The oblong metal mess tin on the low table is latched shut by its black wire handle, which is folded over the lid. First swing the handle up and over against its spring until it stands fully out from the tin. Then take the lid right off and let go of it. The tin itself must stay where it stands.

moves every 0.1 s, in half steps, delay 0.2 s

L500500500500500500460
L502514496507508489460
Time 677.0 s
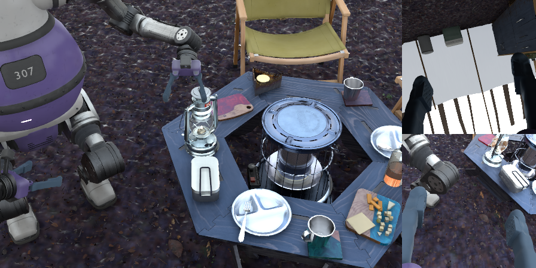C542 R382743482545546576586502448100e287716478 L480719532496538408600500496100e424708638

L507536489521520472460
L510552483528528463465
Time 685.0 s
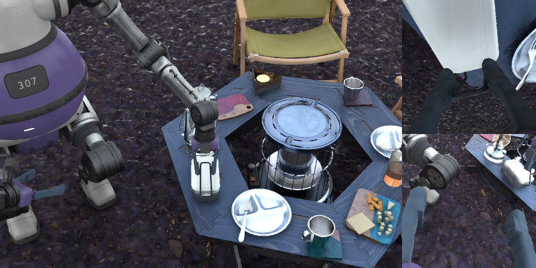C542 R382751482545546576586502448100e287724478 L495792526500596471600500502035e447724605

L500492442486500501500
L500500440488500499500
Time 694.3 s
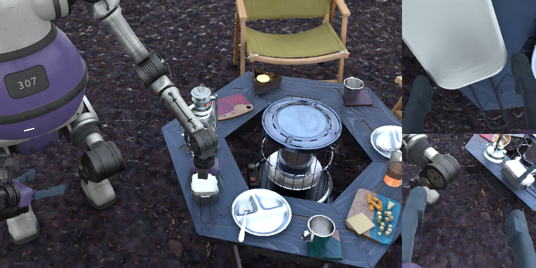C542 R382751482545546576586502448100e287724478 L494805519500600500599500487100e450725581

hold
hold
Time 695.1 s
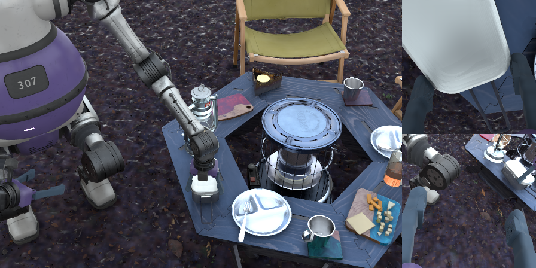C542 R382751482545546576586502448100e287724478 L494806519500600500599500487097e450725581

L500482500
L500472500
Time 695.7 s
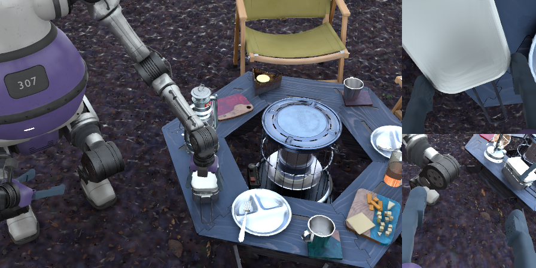C542 R382751482545546576586502448100e287724478 L494801519500600500599500487097e451724583

hold
L496498498500504500500
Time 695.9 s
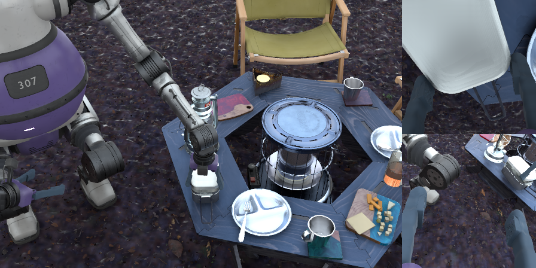C542 R382751482545546576586502448100e287724478 L494800519500600500599500487097e451724584

L477498488500520500500
L456496478500538500500
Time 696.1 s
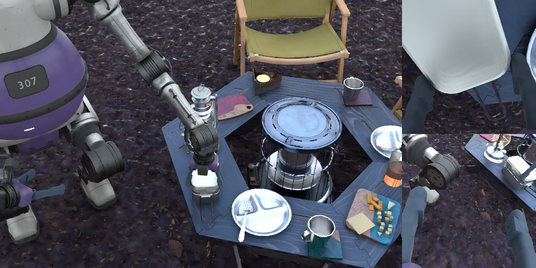C542 R382751482545546576586502448100e287724478 L494800519500600500599500486097e451724583

L447496471500546500500
L445496470500548502500
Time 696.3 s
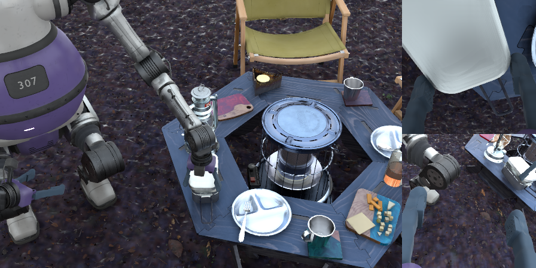C542 R382751482545546576586502448100e287724478 L491799517500600500597500476097e451725584

L447496471502546502500
L447498471500546500500
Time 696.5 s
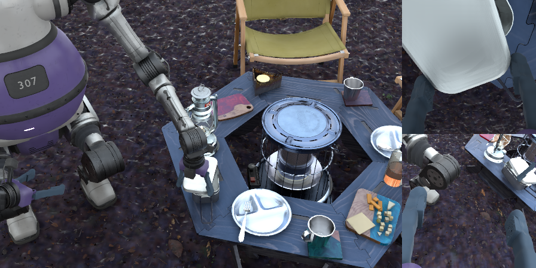C542 R382751482545546576586502448100e287724478 L484799514500600500591500459097e450725584

L447500471500546500500
L447500471500546500500
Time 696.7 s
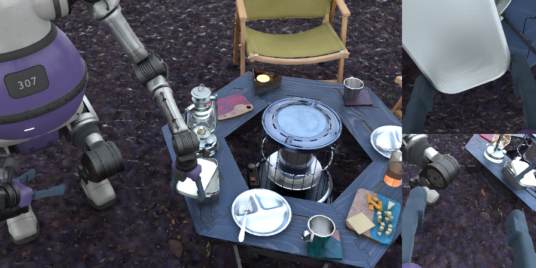C542 R382751482545546576586502448100e287724478 L479799510500600500582500443097e449725583

L447500471500546502500e501498486
L446502473500546502500
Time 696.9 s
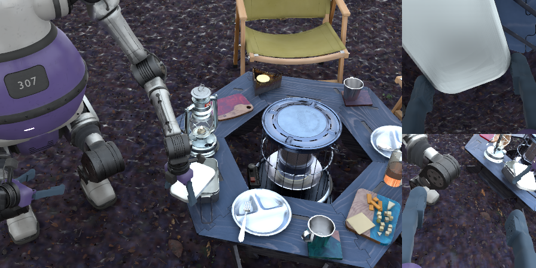C542 R382751482545546576586502448100e287724478 L473799507500600500571500429097e448726582

L448504473500546500500
L447504471500546500500
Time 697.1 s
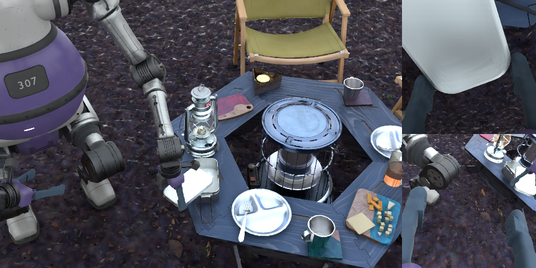C542 R382751482545546576586502448100e287724478 L467799504500600500557500418097e448726580

L447504469500546500500
L447506471500546500500
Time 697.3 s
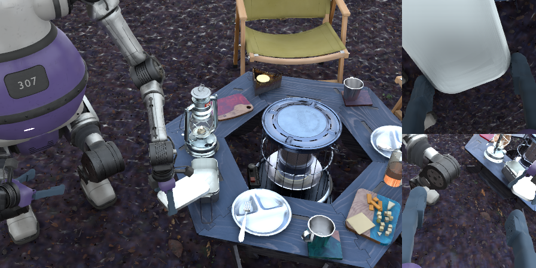C542 R382751482545546576586502448100e287724478 L461799501500600500541500409097e447726578

L448508473500548500500
L450512473500544500500
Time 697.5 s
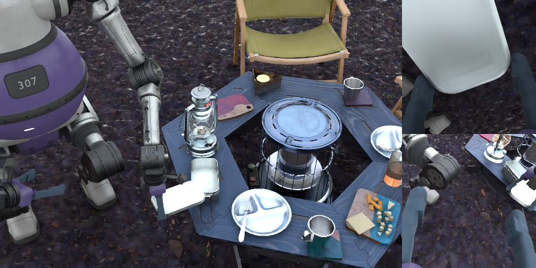C542 R382751482545546576586502448100e287724478 L455800497500600500524500403097e446726575

L462538482500526500500
L479562492
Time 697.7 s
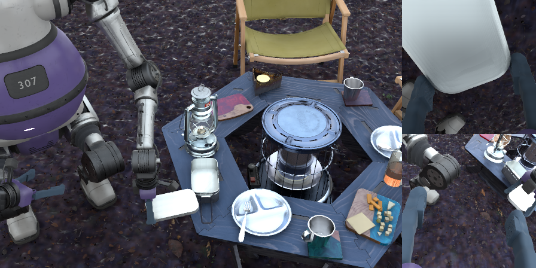C542 R382751482545546576586502448100e287724478 L449801494500600500506500400097e445726572

L494570499
L508560503
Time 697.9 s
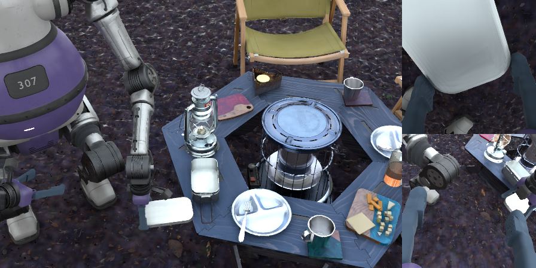C542 R382751482545546576586502448100e287724478 L446806492500600501498501400097e443726569

L522540504
L538518504
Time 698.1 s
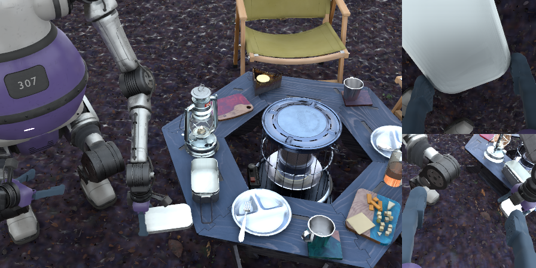C542 R382751482545546576586502448100e287724478 L445814492500600501499501400097e440727566

L558504506
L577502512
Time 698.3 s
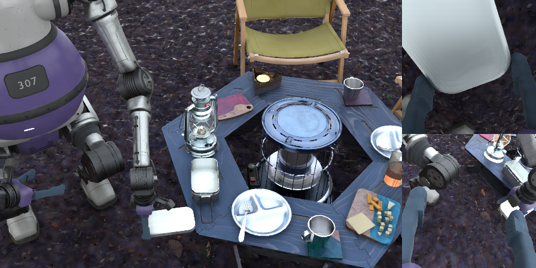C542 R382751482545546576586502448100e287724478 L448818493500600500499500400097e439727564

L587500513e535480491
L587498511e536476485
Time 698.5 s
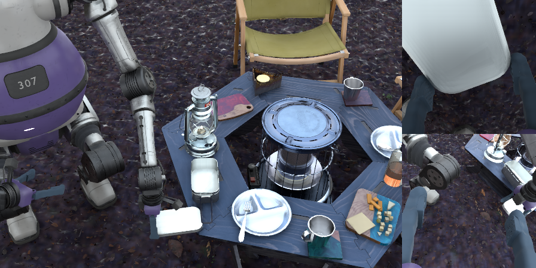C542 R382751482545546576586502448100e287724478 L455818494500600500499500400097e441726563

L573500509
L560502508
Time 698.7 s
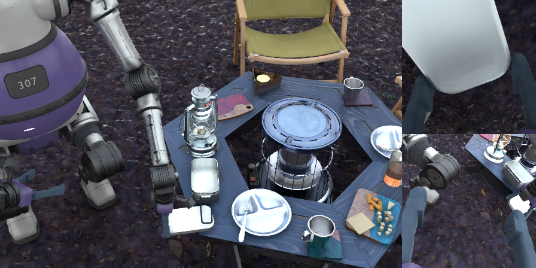C542 R382751482545546576586502448100e287724478 L465818495500600500499500400097e445723562

L536504506
L518506502
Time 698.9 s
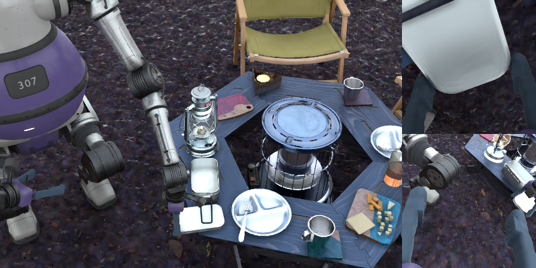C542 R382751482545546576586502448100e287724478 L473818496499600500499500400097e448721560

hold
hold
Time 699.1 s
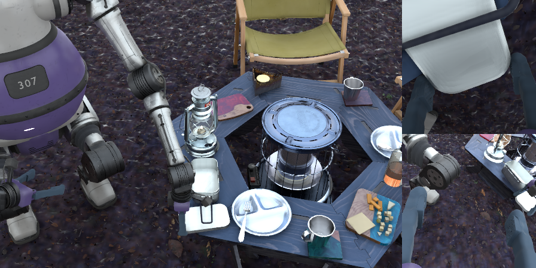C542 R382751482545546576586502448100e287724478 L476819497500600500499500400097e449720558

hold
L500500500500500500510
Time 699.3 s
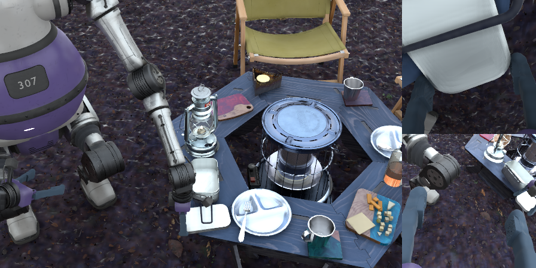C542 R382751482545546576586502448100e287724478 L477819497500600500499500400097e449719557

hold
L498498500
L492494499
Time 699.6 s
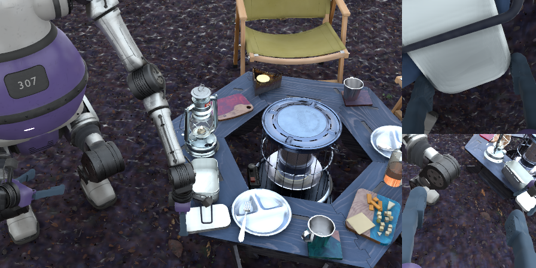C542 R382751482545546576586502448100e287724478 L477819497500600500499500400097e449719557

L486482499
L482462498
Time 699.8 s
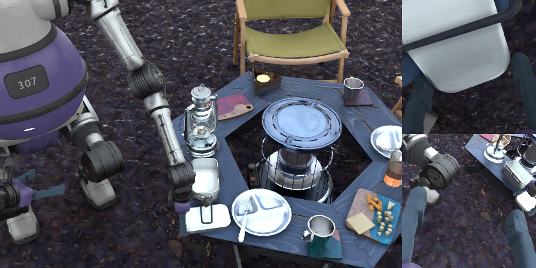C542 R382751482545546576586502448100e287724478 L476819497500600500499500400100e449719558

L476440498
L472418497
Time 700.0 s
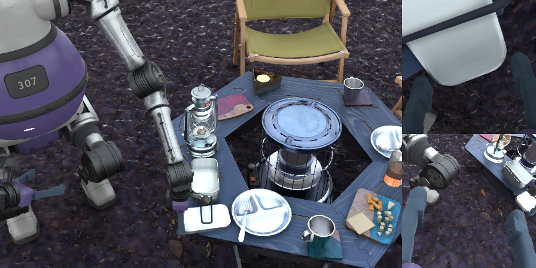C542 R382751482545546576586502448100e287724478 L474816496500600500499500400100e449720560

L468408495
L466410495
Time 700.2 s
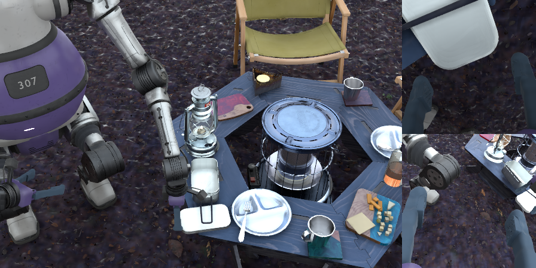C542 R382751482545546576586502448100e287724478 L472808496500600500499500400100e451721566

L474434497
L488470499
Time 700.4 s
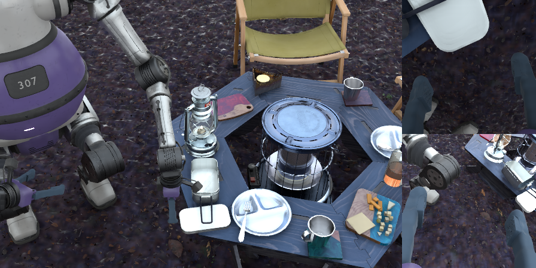C542 R382751482545546576586502448100e287724478 L468798495500600500499500400100e453721571

hold
hold
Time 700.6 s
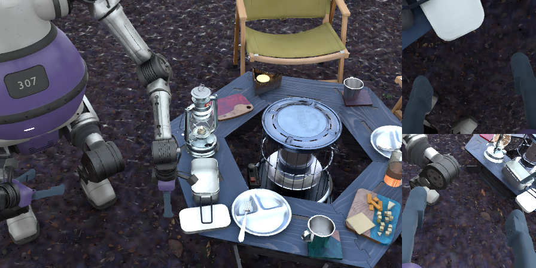C542 R382751482545546576586502449100e287724478 L466791495500600500499500400100e454721573

hold
hold
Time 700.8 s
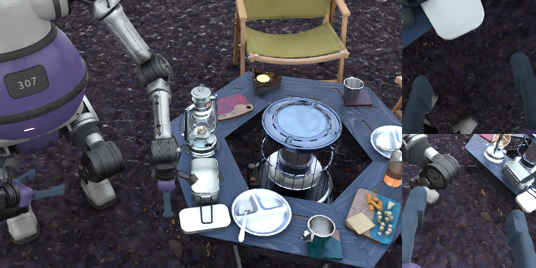C542 R382751482545546576586502448100e287724478 L466792495500600500499500400100e454721573

hold
hold
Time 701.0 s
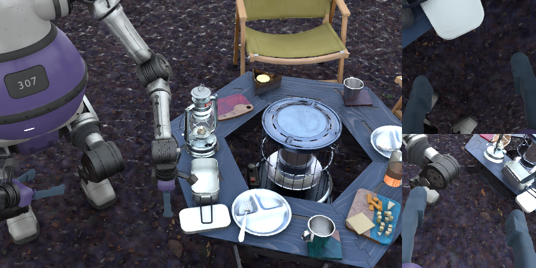C542 R382751482545546576586502448100e287724478 L466792495500600500499500400100e454721573

hold
hold
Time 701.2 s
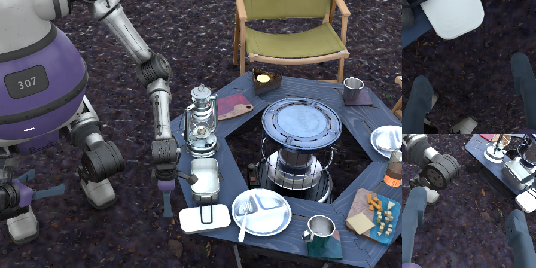C542 R382751482545546576586502448100e287724478 L466792495500600500499500400100e454721573

hold
hold
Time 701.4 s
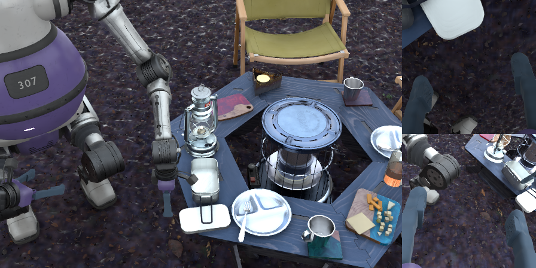C542 R382751482545546576586502448100e287724478 L466792495500600500499500400100e454721573

done
